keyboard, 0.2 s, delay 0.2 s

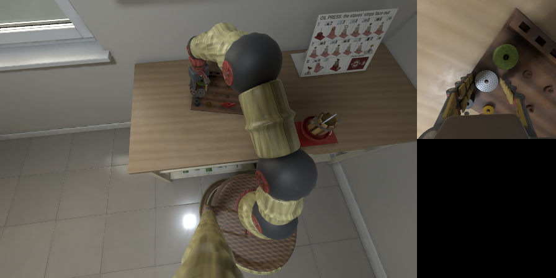R -43 744 571, 0 100 0, 85 0 52, 70. Base. Camera 778, 0 93 36, 100 0 0

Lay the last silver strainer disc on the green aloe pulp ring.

> x24
